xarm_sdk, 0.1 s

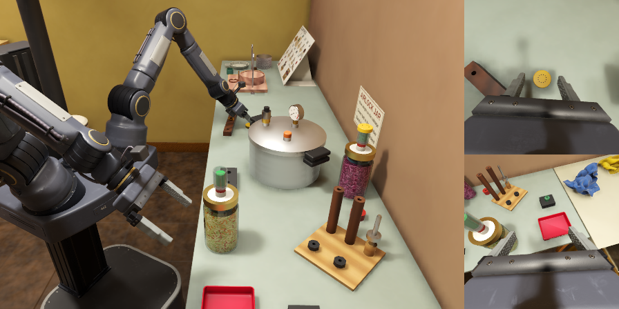R 521 -167 229, 74 21 -64, 27 -96 0, 110. L 269 696 44, 36 55 -76, 84 -55 0, 68. Base. Camera 888 -599 723, -41 75 -52, 88 48 0
right.set_servo_cartesian([521.5, -167.2, 228.7, 179.8, -50.0, 16.0])
right.set_gripper_position(849)
left.set_servo_cartesian([269.3, 696.1, 43.8, -179.7, -40.6, 56.5])
left.set_gripper_position(525)
base.move(0.0, 0.0, 0.0)

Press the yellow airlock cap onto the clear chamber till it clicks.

right.set_servo_cartesian([521.6, -167.3, 228.6, 179.8, -50.0, 15.9])
left.set_servo_cartesian([270.0, 695.5, 44.9, -179.6, -40.5, 56.3])
base.move(-0.1, 0.1, 0.0)
